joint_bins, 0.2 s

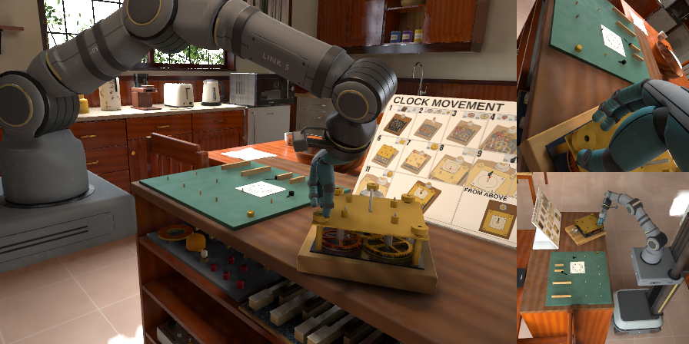R joints 50 53 -18 63 46 88 -129, 371 -361 112, 0 0 -100, 59 81 0, 32, tips 12 17 104, 20 62 105, 5 61 105. Torso joints 593. Base. Camera -99 -719 323, 65 71 -26, 74 -67 1

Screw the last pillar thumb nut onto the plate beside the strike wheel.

128 130 129 130 128 125 126 101 128 128 128 128 128 128 128 128 128 128 128 128 128
